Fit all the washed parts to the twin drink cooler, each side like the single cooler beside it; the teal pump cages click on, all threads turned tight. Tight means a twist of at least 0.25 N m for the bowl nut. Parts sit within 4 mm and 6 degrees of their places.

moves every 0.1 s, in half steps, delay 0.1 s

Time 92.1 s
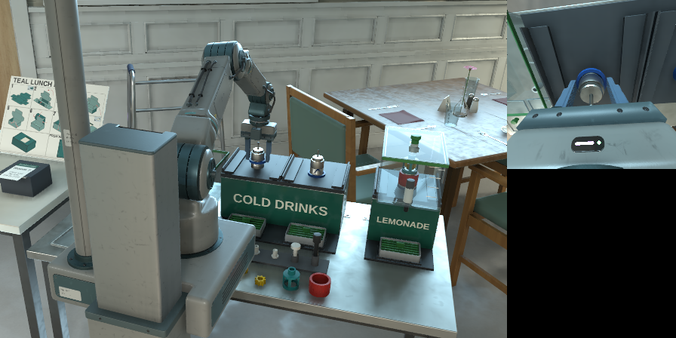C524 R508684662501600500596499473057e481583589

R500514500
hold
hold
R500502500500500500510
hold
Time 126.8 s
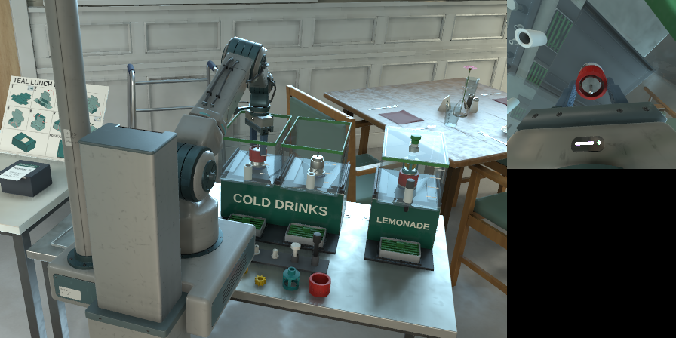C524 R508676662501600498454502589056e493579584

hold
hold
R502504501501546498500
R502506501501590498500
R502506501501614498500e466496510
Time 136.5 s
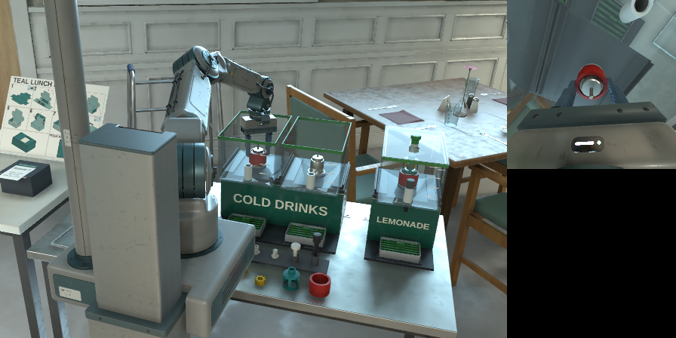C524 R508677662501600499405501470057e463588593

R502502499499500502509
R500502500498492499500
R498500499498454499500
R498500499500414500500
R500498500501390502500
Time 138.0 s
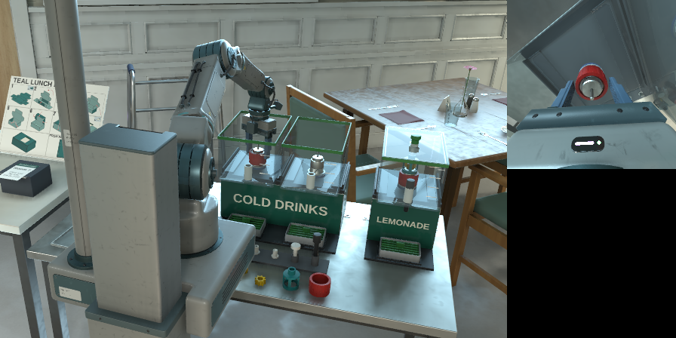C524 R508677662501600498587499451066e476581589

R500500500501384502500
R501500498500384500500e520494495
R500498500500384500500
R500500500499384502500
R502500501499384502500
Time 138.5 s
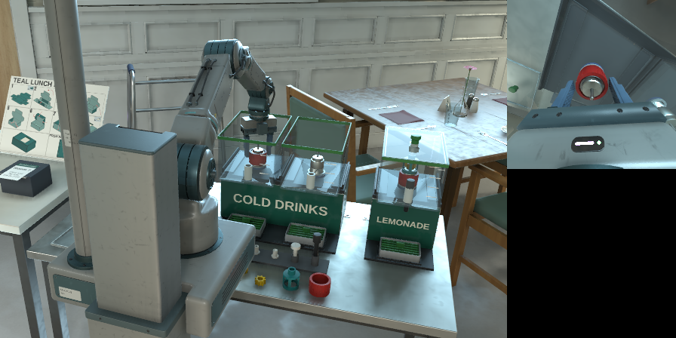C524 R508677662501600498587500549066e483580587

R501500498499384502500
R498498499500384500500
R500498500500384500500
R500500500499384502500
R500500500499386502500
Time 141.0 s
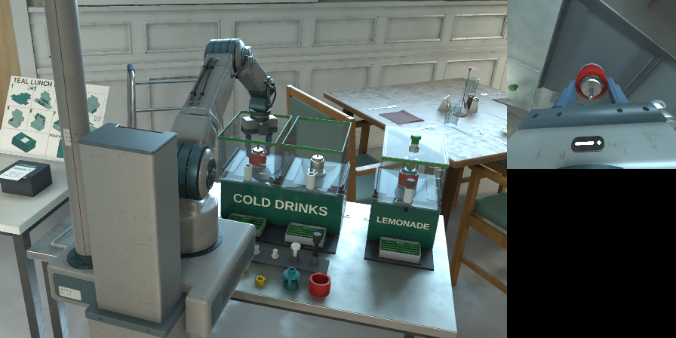C524 R508677662500600499599500513056e481579588

R502502501497616497500
R502502501497616497500
R502502501497616497500
R502504501497616497500
R502504501497616497500
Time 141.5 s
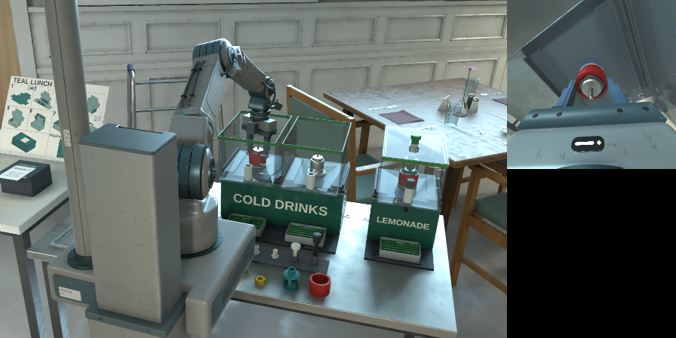C524 R508677662499600500563500422056e474581590

R502504501497616497500
R502504501497616497500
R502504501497616497500
R502504499495616497500e470524511
R502504499494616498500
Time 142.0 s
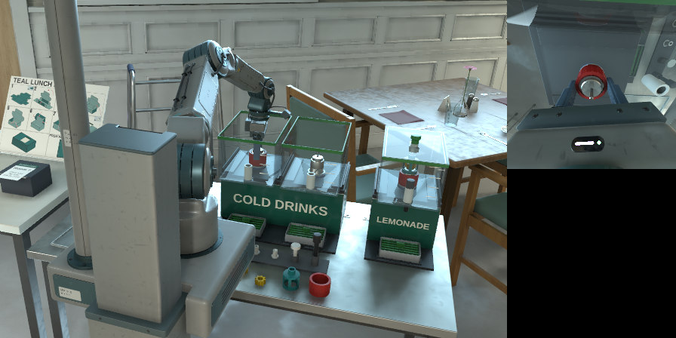C524 R508677662500600500467500406056e468584591

R502504499496616499500
R502504499496618499500
R502504499496610499500
R501504498496572501500
hold
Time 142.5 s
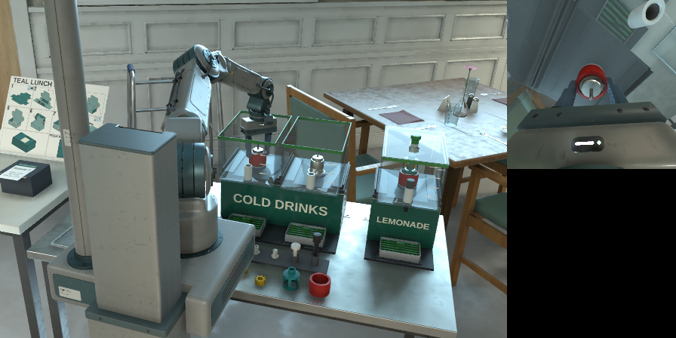C524 R508677662501600500405501468056e463588593

hold
hold
R501504498496500501510
hold
hold
hold
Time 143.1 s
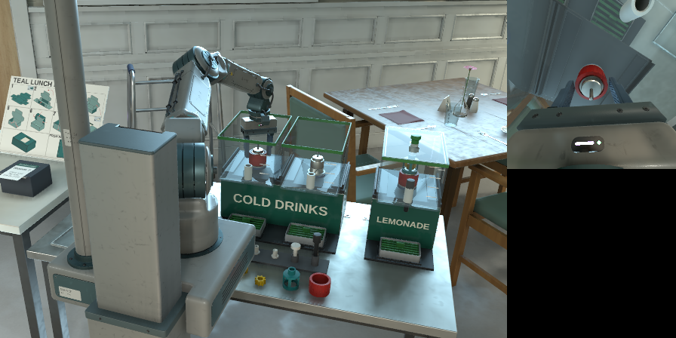C524 R508678662501600499404501471066e463588593

R501500498500474500500
R501500498499432502500
R500498500499398502500e514490495
R500498500499386502500
R500500500499384502500
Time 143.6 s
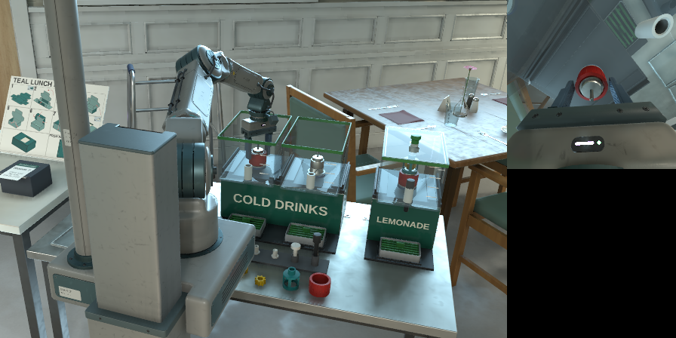C524 R508678662501600498430499428066e466587592

R502498501499384502500
R502500499501384502500
R500500500501384502500
R498500499499384502500
R500498500500384500500
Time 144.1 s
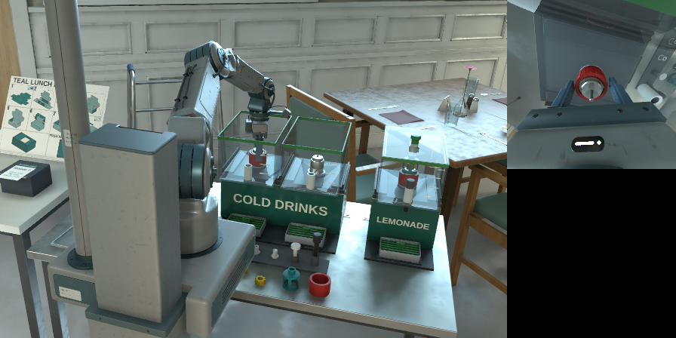C524 R508678662500600499524499403066e472583591

R500500500500384500500e518490494
R500498500499384502500
R500500500499384502500
R502500501499384502500
R501500498499384502500
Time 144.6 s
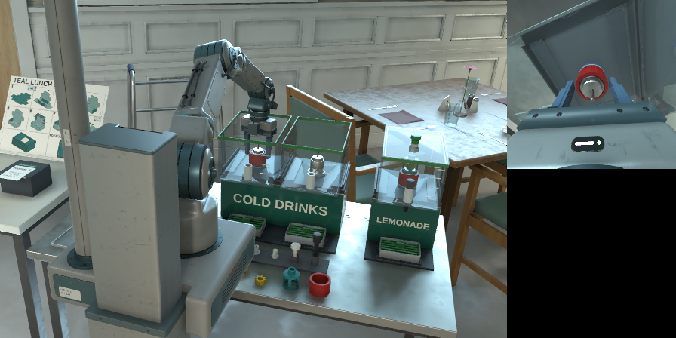C524 R508678662501600499595499470066e478581589

R500498500499384502500
R500500500499384502500
R500500500502384501500
R500500500502384501500e520494493
R500498500499384502500
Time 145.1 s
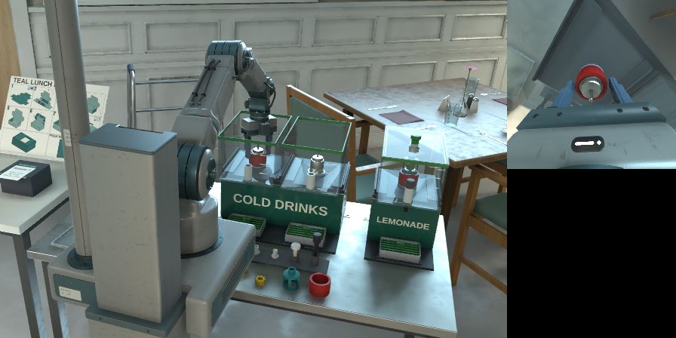C524 R508678662501600499576500565066e485579587

R500498500499384502500
R500500500499384502500
R501498498500384500500
R500500500500384500500
R500500500499410502500
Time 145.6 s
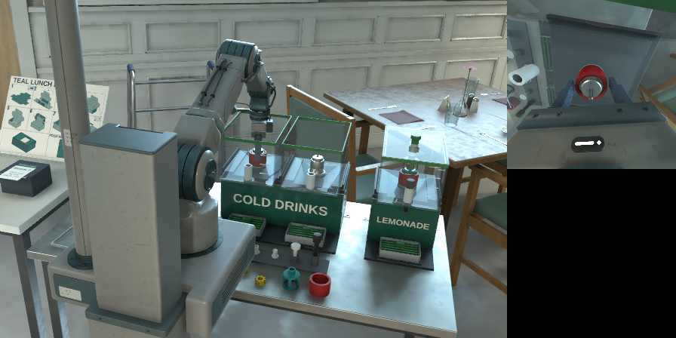C524 R508678662501600498484502599066e492580585

R500500500499452502500
R500500500
hold
R500500500500502500460
R500500500500502500460
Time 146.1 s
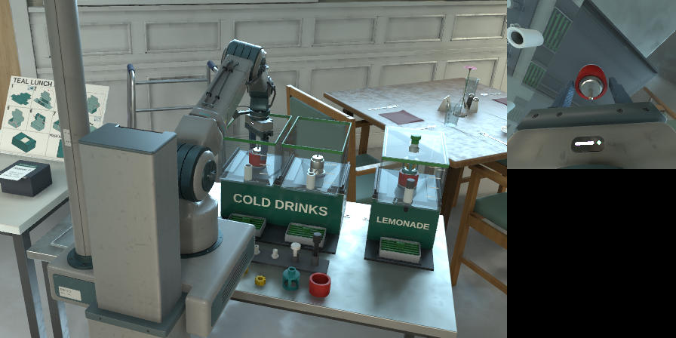C524 R508678662501600498454502589066e493581585

R500500500500500500460
R500500500500500500490
R500500500500524500490
R500500500501568498490
R500500500501602498500
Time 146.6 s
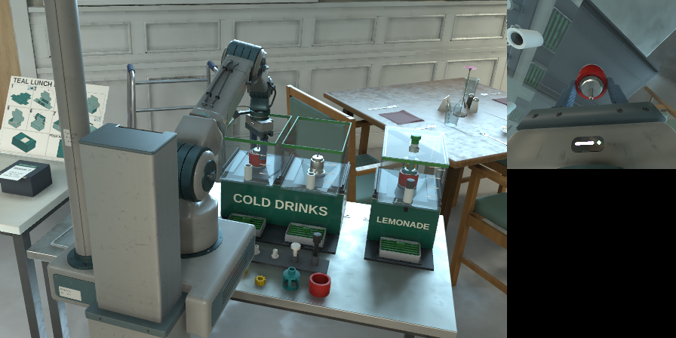C524 R508678662500600498464502593057e492580585

R500500500501614498500
R500500500501616498500
R500500500501616498500e464498509
R500502500501616498500
R500502500499616496500
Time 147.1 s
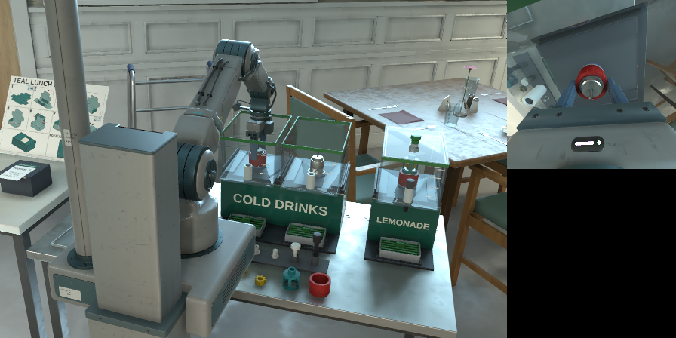C524 R508678662500600499559501581057e485580587

R499502502499618496500
R499502502499618498500
R499502502501616496500
R501502502501616496500
R502502501499616496500
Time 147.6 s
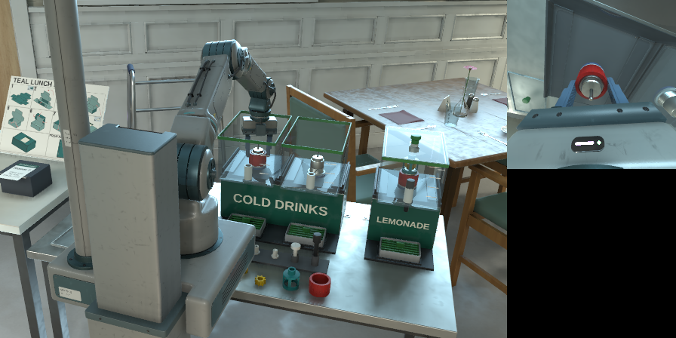C524 R508678661499600499600500491057e478581589

R502502501499616496500
R502502501499616496500
R502502501497616495500
R502502501497616495500
R502502501497616497500e466520512
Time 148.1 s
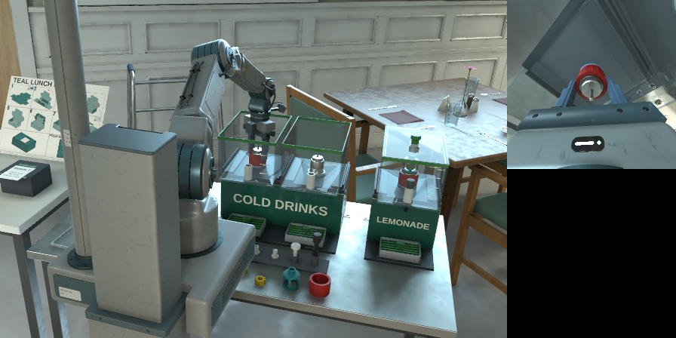C524 R508678662499600500545500411057e472582590

R502502501497618497500
R502502499497616497500
R502502499497604497500
R502502499496584499500
R502502499496562499500
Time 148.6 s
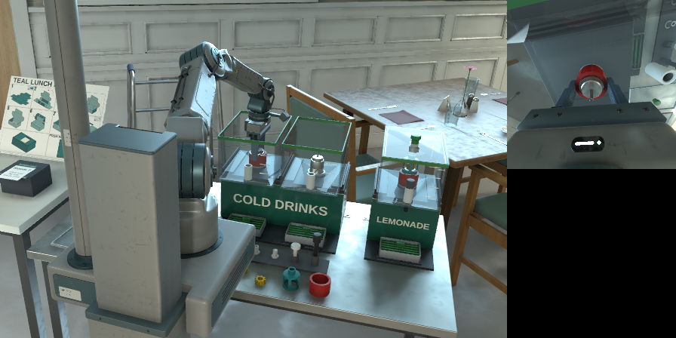C524 R508678662500600500452500412057e466585592

R502502499496544499500
R502502499496526499500
R500502500498516501500
R500502500
hold
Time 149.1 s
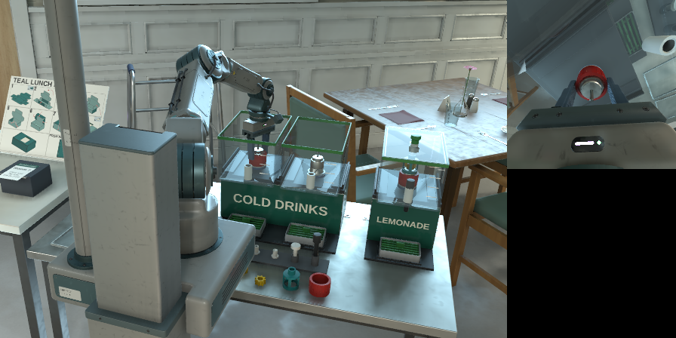C524 R508678662501600499431500428057e465587592

hold
R500502500500518500500
R500502500500532500500
R500502500500528500500
hold
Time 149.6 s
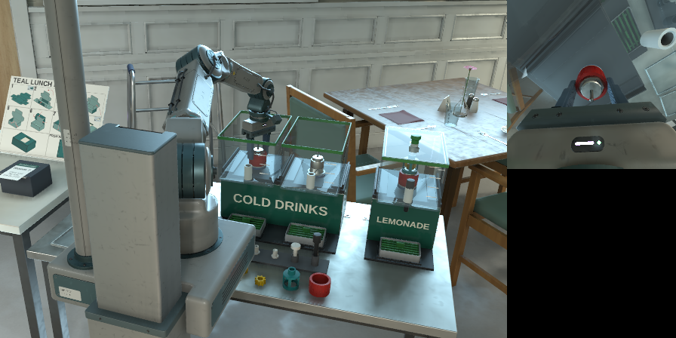C524 R508678662501600499423500436057e465587593

hold
R500502500500508500514
hold
hold
hold
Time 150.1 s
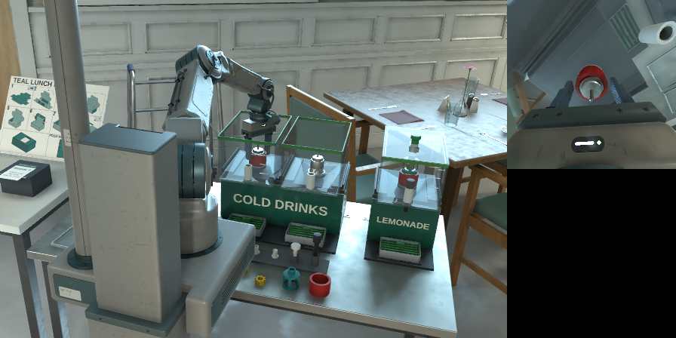C524 R508679662501600499421500439070e464587593

R500496500
R500476500
R501450496
R505420481500494500500
R510406463500486500500
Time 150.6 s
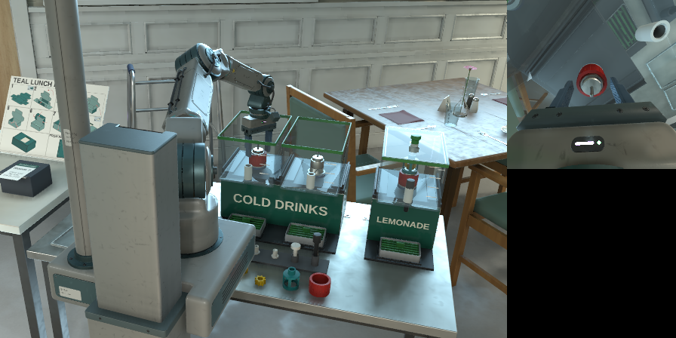C524 R508672661501600499421500439070e464582590

R516404442500478500500
R520412427500474500500e486412451
R523422415500470500500
R523432407498468499503
R525442401498464499500
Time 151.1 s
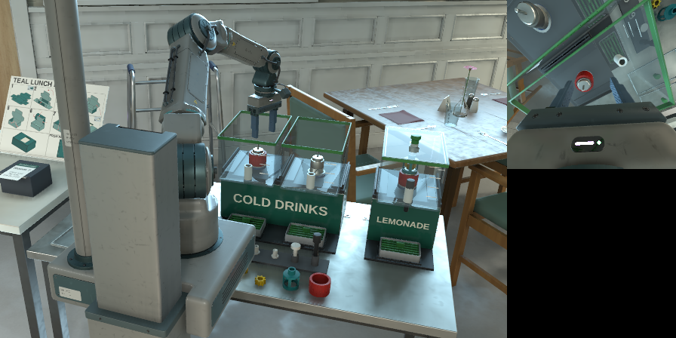C524 R513650644501600500435500424070e461559577

R526452397500464500500
R527464393500462500500
R529476392498460499500
R529492394498460499500
R529508400499460502500
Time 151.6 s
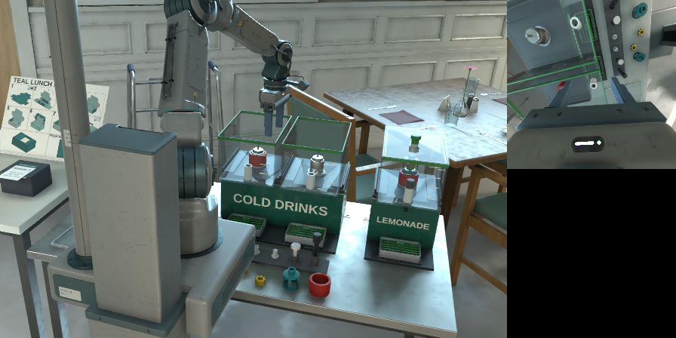C524 R519640618501600500464500407073e464541559

R530524403499460502500
R531536407498460499500
R532550411498460499500
R533560416500460500500
R534568418500460500500
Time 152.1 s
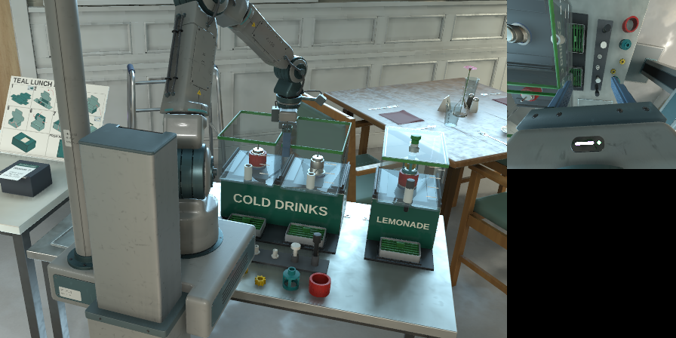C524 R527649594501600500499500400073e473536551

R535576423500460500500
R534582426500460500500
R535586431500460500500
R535588433500462500500
R534590435500464500500
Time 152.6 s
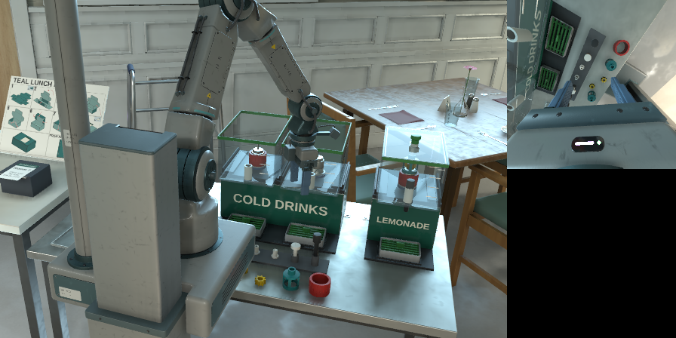C524 R536669575500600500533500406073e490541552

R536592435500466500500
R536592437500468500500
R536592437500470500500
R533592438500470500500
R530596444501472498500
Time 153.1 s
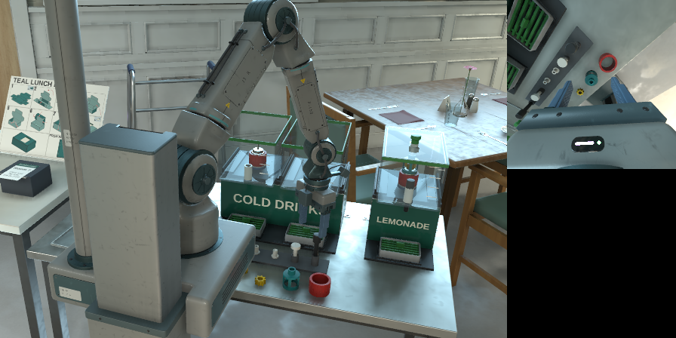C524 R545693558500600500558500419073e516554549

R525596453501476498500
R517582469500486500500
R509560484500494500500
R503532497
R500512500
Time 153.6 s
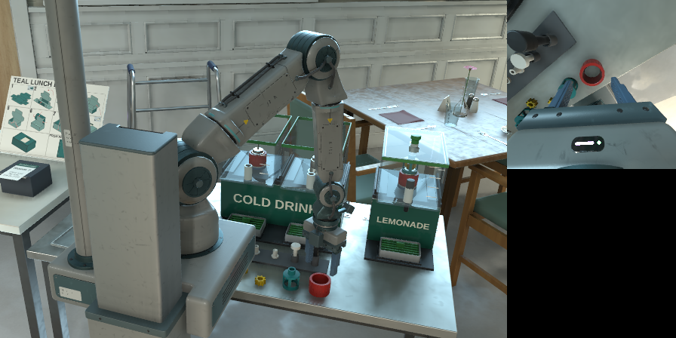C524 R549713549500600500570500428073e533568545

hold
hold
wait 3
R501500498500492500500
R501500498500482500500
R500500500500472500500
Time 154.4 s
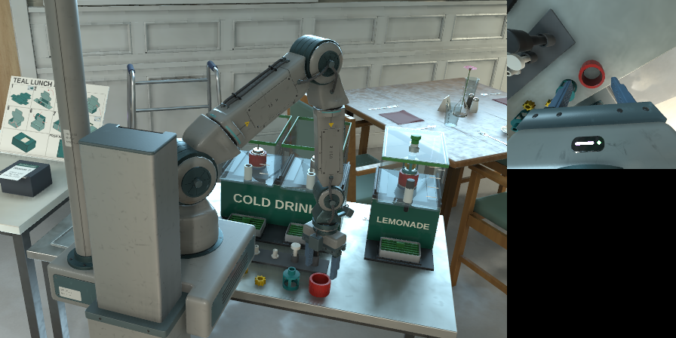C524 R549714550500600500572500431073e533568544

R500500500500466500500
R500500500500462500500
R501500498500460500500
R500500500500460500500
R500500500500460500500
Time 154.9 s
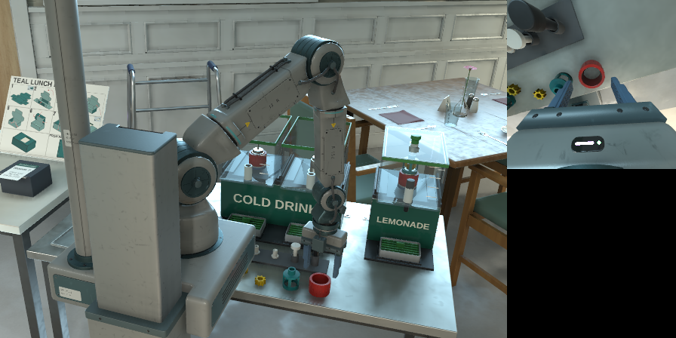C524 R549714549500600500590500456073e534568543

R500500500500460500500
R500500500500460500500
R500500500500462500500
R500500500500462500500
R500500500500460500500
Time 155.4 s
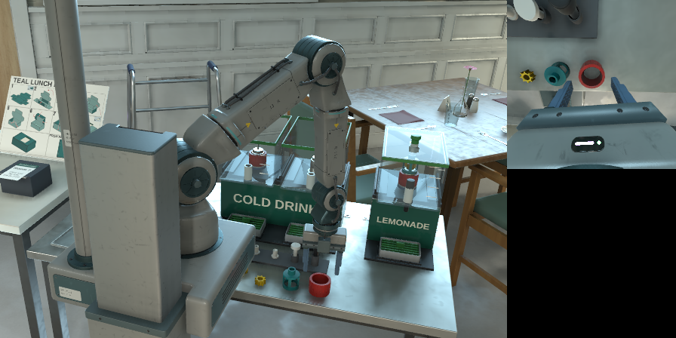C524 R549714549500600500599500490073e534568542

R500502500500460500500
R500504500500464500500
R501510498500468500500
R500522500500478500500
R500536500
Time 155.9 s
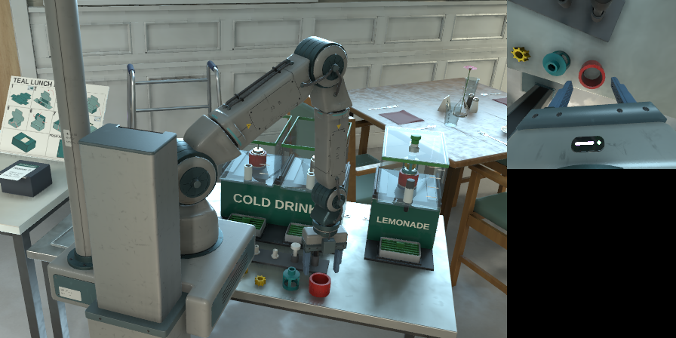C524 R549715549500600499598500522073e536570542

R501540502501496498500
R500538500
R500524500
hold
hold
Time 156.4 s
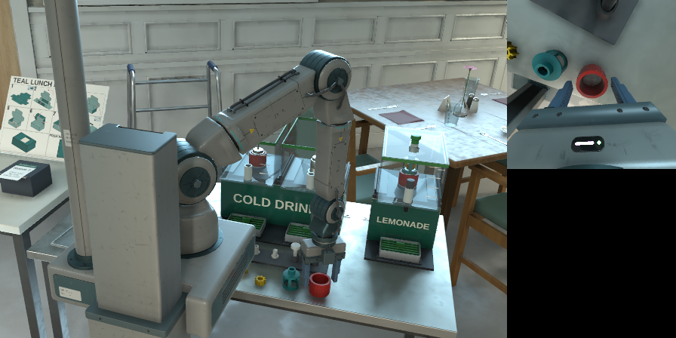C524 R549723549500600500597500525073e539577544

R500500500500502500460
R500500500500502500460
R500500500500500500460
R500500500500500500490
R500500500500500500490
R500500500500500500490
